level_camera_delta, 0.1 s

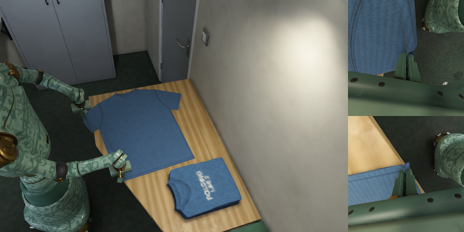R -222 1361 669, 0 100 0, -93 0 -37, 3. L -524 1358 1095, -1 100 0, -93 0 -38, 4. Base. Camera 1381, 4 77 64, 100 -5 0

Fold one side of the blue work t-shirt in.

R491499495500498500497 L485499491499498501496
